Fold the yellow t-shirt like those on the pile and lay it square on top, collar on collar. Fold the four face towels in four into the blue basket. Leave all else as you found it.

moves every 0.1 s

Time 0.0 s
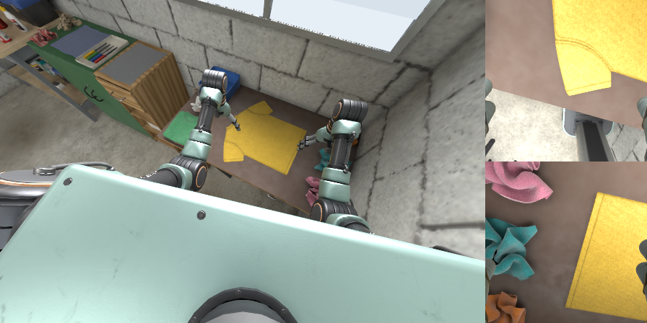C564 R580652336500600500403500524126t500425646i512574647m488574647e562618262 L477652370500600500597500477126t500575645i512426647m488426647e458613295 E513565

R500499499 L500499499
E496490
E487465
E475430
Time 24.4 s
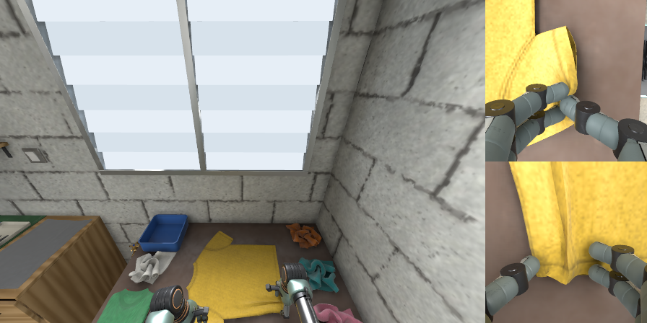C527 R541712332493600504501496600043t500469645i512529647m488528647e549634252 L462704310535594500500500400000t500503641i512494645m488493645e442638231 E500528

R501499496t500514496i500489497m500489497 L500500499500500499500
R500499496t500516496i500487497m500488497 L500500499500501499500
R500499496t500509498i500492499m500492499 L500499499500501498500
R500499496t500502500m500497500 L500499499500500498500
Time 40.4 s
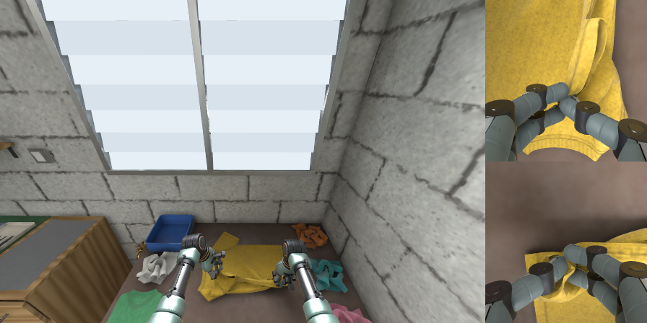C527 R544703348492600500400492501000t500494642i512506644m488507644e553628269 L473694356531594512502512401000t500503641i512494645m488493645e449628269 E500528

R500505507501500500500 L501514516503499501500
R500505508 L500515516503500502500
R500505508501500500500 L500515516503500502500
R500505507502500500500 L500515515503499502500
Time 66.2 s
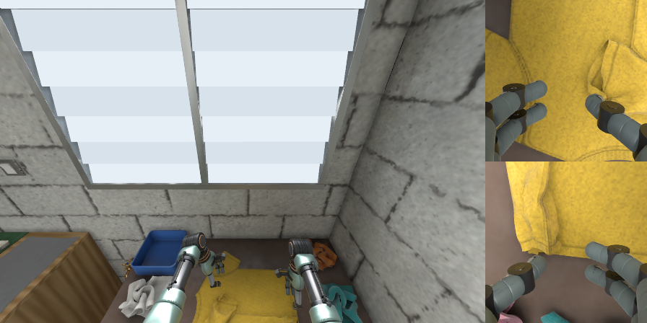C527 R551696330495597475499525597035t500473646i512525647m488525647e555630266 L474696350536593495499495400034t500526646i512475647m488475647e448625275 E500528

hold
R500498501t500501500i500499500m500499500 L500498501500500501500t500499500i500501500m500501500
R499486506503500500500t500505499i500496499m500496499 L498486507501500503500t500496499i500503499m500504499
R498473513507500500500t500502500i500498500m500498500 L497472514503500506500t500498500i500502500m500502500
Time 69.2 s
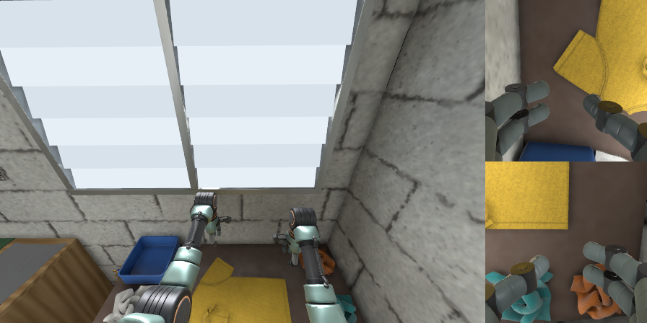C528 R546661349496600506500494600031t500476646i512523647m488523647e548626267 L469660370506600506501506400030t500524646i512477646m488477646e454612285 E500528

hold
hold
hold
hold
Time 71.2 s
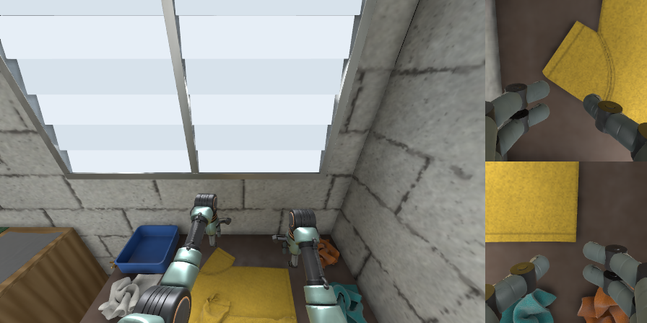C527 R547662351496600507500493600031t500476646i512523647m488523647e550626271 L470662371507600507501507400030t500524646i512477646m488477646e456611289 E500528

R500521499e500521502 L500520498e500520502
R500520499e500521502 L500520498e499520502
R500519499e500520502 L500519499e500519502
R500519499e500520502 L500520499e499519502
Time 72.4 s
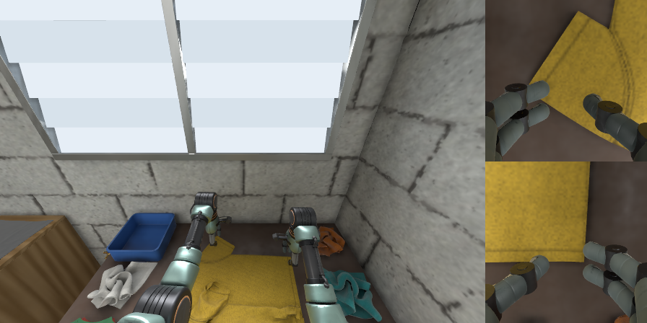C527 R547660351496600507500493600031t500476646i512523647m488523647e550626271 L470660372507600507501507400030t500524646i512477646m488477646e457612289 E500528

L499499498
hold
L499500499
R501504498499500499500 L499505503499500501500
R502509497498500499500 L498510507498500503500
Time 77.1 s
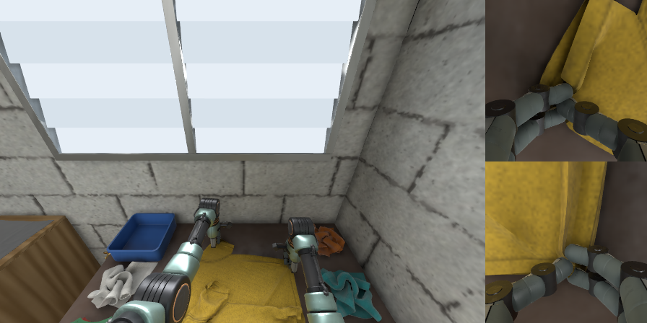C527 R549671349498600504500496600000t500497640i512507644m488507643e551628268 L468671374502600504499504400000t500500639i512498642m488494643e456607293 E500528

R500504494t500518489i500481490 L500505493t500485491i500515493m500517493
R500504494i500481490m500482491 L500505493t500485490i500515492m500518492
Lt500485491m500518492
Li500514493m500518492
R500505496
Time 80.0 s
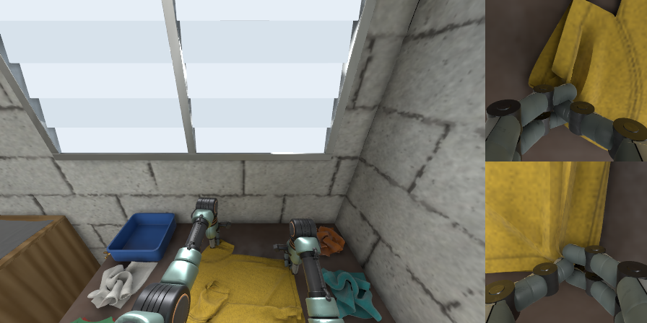C527 R549669346497600505501495600000t500498641i512505644m488505644e551629266 L469668371505600503500503400000t500498639i512501643m488498643e456611290 E500528

L499493498500500499500
Ri500480489m500481490 Lt500483489
hold
Lm500517490
Li500516491
Lt500483488
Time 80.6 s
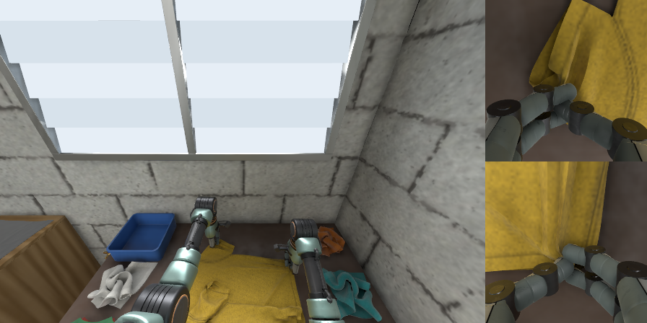C527 R549669346497600506501494600000t500498641i512505645m488505644e551630265 L468667371505600503500503400000t500497640i512501643m488498644e455611289 E500528

Lt500486491i500513493m500515492
L500497498t500492495i500508496m500510496
L500493497t500498498i500504499m500505498
L500489496t500503501i500499501m500501500
L500488496t500508504i500495503m500496502
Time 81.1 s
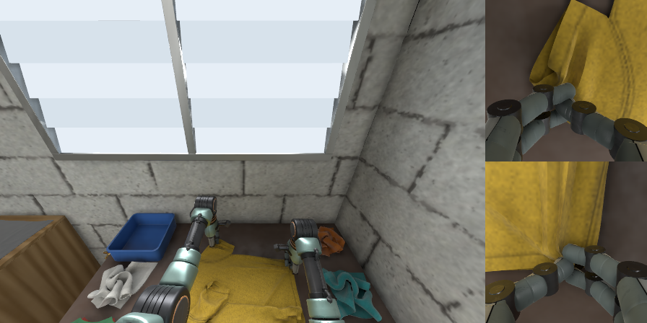C527 R549669346497600506501494600000t500498641i512505645m488505644e551630265 L468664370505600503500503400000t500500640i512500644m488497645e456612289 E500528

L500489497t500508503i500495502
L500493498i500495502
hold
hold
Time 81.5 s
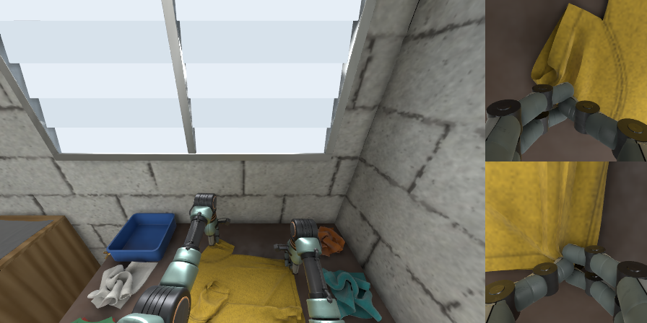C527 R549669346497600506501494600000t500498641i512505645m488505644e551630265 L468662370505600503500503400000t500502641i512499645m488495646e456612289 E500528

Lt500506502i500495502
Lt500507502i500494502m500498500
L500500500t500513503i500487503m500492501
L500500501500501501500t500520502i500479501m500482501
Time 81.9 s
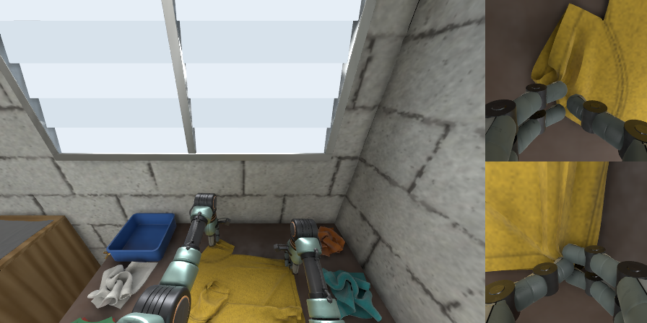C527 R549669346497600506501494600000t500498641i512505645m488505644e551630265 L469662370505600503500503400004t500512643i512490648m488490647e456612289 E500528

L500500502t500523502i500477501m500478501
L501500503t500517501i500482499
L500501502500500501500i500490499
L500501502t500503500i500496499m500496499
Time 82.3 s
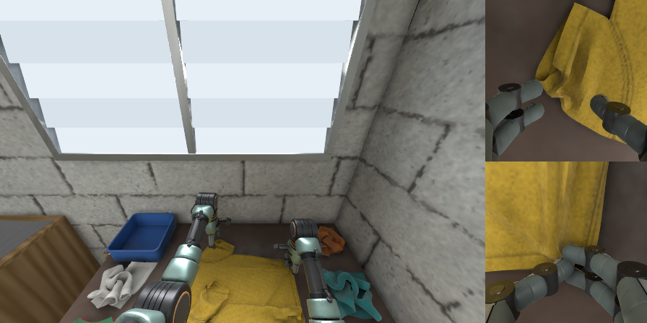C527 R549669346497600506501494600000t500498641i512505645m488505644e551630265 L469662371504600503499503400043t500531645i512470647m488471647e456610290 E500528

L501501502
L501500502t500499500i500501500
L501500502500500501500i500501500
L500501501t500499501
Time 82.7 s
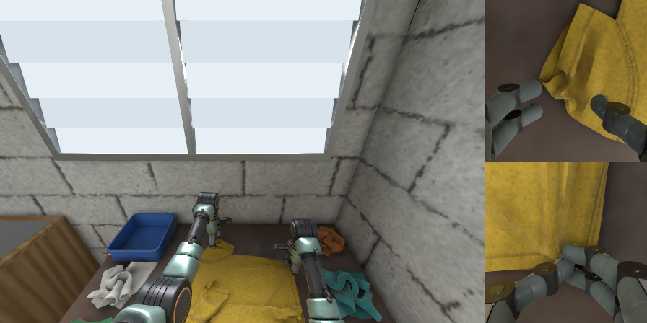C527 R549669346497600506501494600000t500498641i512505645m488505644e551630265 L469663373503600503499503400043t500531645i512470647m488471647e456608292 E500528

L501501501
L500500502
L500499502500500501500
L500501502
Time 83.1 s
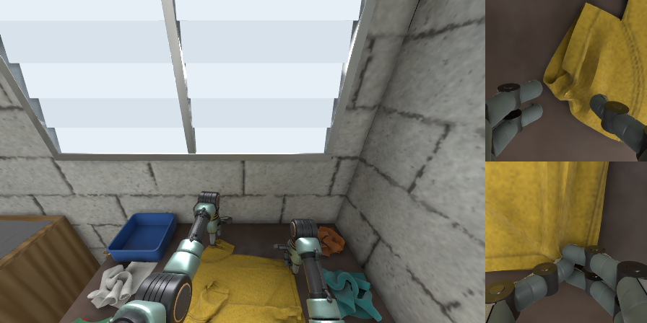C527 R549669346497600506501494600000t500498641i512505645m488505644e551630265 L469664374502600502499502400043t500531646i512470647m488471647e456607293 E500528

L501506500
L500509499
L500511499
L500510499
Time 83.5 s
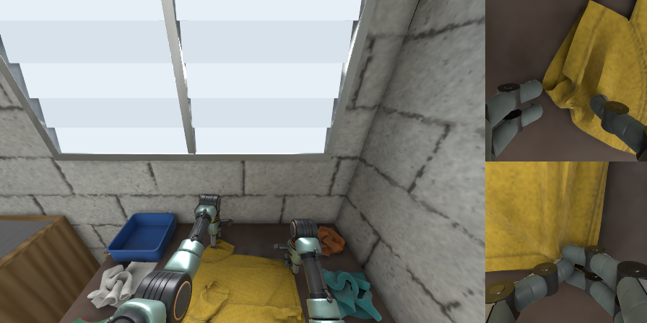C527 R549669346497600506501494600000t500498641i512505645m488505644e551630265 L469668374502600502499502400043t500530646i512470647m488471647e456606294 E500528

hold
L499501498
hold
hold
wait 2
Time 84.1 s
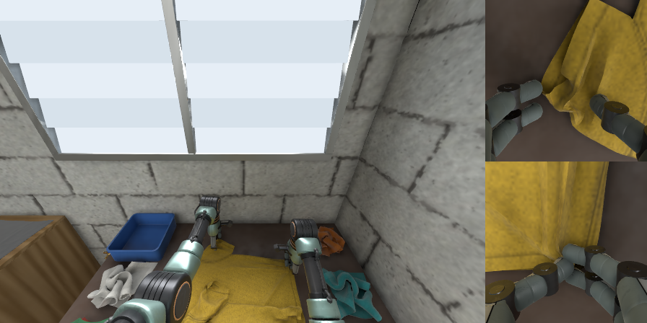C527 R549669346497600506501494600000t500498641i512505645m488505644e551630265 L469669374502600502499502400043t500530646i512470647m488471647e456606294 E500528

L500500499
L500502499
L500503499
L500504499
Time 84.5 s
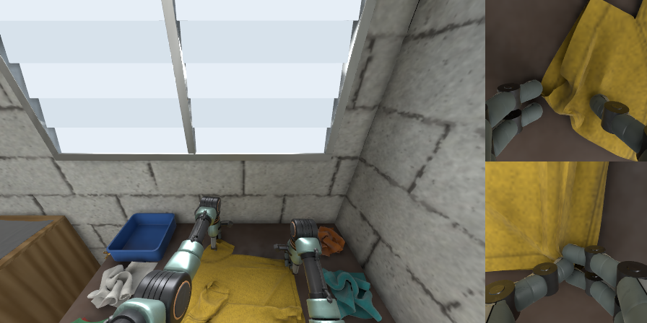C527 R549669346497600506501494600000t500498641i512505645m488505644e551630265 L469670374502600502499502400043t500531646i512471647m488471647e456606294 E500528

L500504499
L500504498
Lt500499500
hold
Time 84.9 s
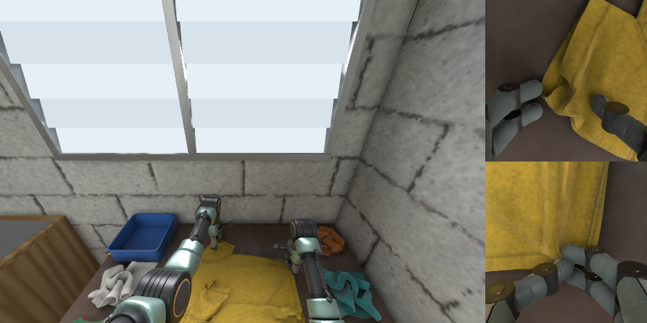C527 R549669347497600506501494600000t500498641i512505645m488505644e551630266 L469670375502600502499502400043t500530646i512471647m488471647e456605295 E500528

Lt500499500
L500504498
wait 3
Li500502500m500501500
Lt500493499i500506499m500505499
L500503497t500485496i500512497m500511497
Lt500475491i500519494m500519494
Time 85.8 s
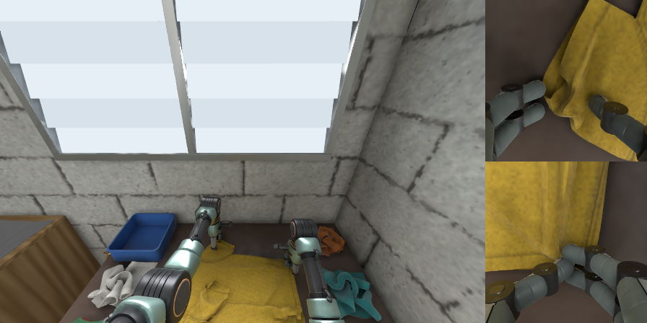C527 R549669347497600506501494600000t500498641i512505645m488505644e551630266 L469671374502600502499502400035t500527645i512475646m488475646e456605295 E500528

L500503497t500470488i500522492m500522493
Lt500478491i500517494m500517495
L500500497501500500500t500491498i500509498m500509499
L500500497t500500503i500502502m500503502
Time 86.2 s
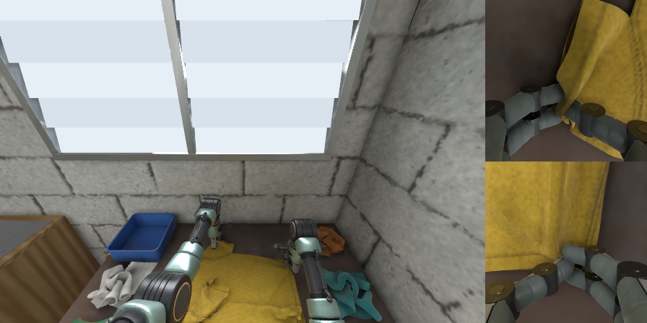C527 R549669346497600506501494600000t500498641i512505645m488505644e551630265 L469672373502600502499502400000t500505637i512492641m488490642e456607293 E500528

L500502497t500503504i500500503m500501502
L500503497t500505504i500499502m500499502
L500504496i500498502
Lt500506503i500496502m500497502
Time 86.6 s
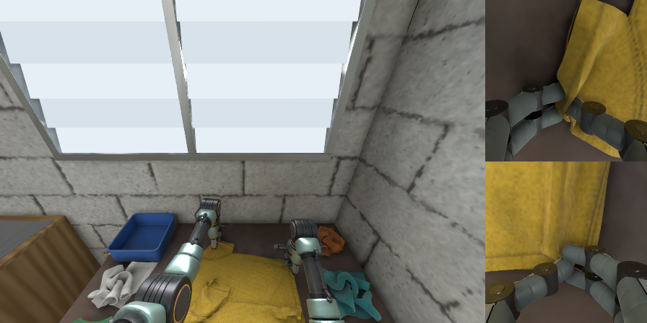C527 R549669346497600506501494600000t500498641i512505645m488505644e551630266 L469672374502600504499504400000t500507640i512492643m488491644e456607293 E500528

Lt500509505i500494503m500495503
L500505495t500511506i500492504m500494504
L499504495t500509505i500494503m500495503
L499505494t500500501i500503499m500502500
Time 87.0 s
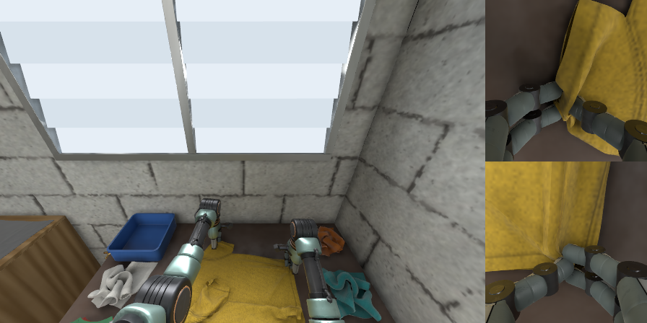C527 R549669347497600506501494600000t500498641i512505645m488505644e551630266 L469671373502600504499504400003t500509642i512488646m488489645e456608293 E500528

L499505495t500491496i500511496m500510496
L499505495t500483491i500518492m500517493
L499504495t500479488i500519491m500520491
L499503495t500479488i500519491m500519491
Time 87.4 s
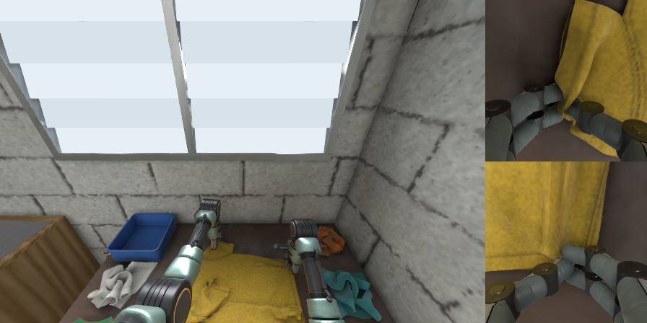C527 R549669347497600506501494600000t500498641i512505645m488505644e551630266 L469671373502600503499503400000t500506641i512493644m488492644e456609292 E500528

Lt500479487m500519490
Lt500479487i500519490m500520490
L500504496
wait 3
R500497498501500500500 L499497494499500499500
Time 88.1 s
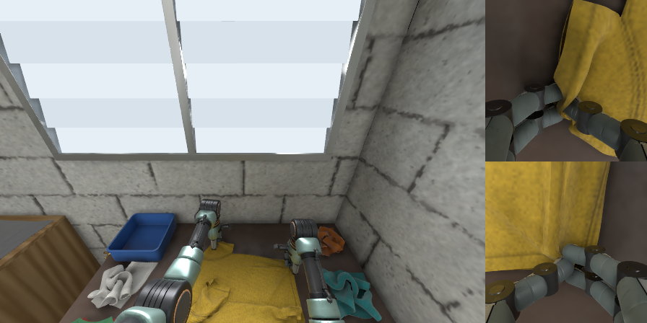C527 R549669346497600506501494600000t500498641i512505645m488505644e551630265 L469671372502600504499504400000t500505641i512493644m488492644e456609291 E500528

R500495496502500500500 L499490492500499498500
R499494495503500500500 L499484492501499497500i500519490
R499494495504500500500 L499483492501500497500
R500495494504500500500 L499485490501500498500
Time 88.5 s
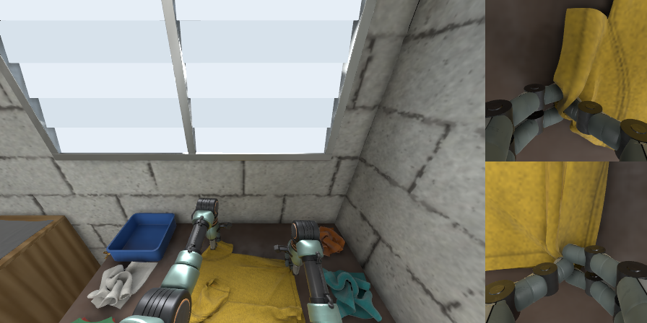C527 R548667345496599510501490599000t500498641i512505645m488505644e550631262 L469666369505600504500504400000t500505641i512493644m488492645e457613288 E500528

R501496493503500500500 L499488487501500498500
R500496493503500501500 L500489485502500498500
R500496493503500501500t500520487 L500490485502500497500
R500496493503500501500 L500490484
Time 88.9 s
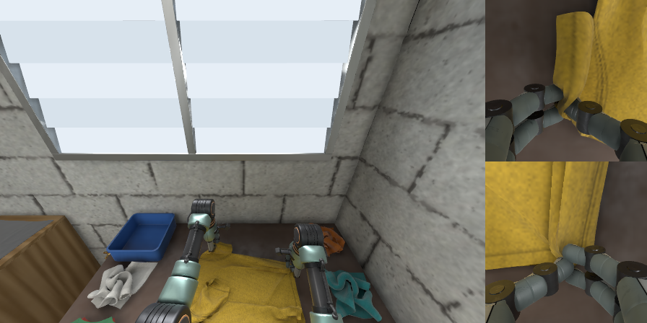C527 R549665343496599515501485599000t500498641i512505645m488505644e550632258 L469662364508599507500507400000t500505641i512493644m488492645e457618282 E500528

R500497493503500501500 L500491486501500498500
R500497495 L500494491
hold
hold
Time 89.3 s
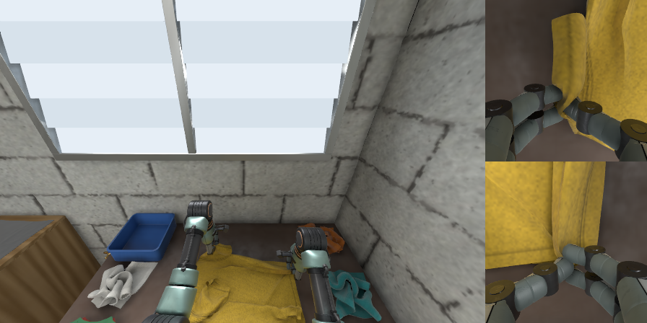C527 R549665341495598517501483598000t500498641i512505644m488505644e550633256 L469660361510599508500508400000t500505641i512493644m488492645e458620279 E500528

hold
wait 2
R500499499
R500499500 B499500500
R500500503 B497500500
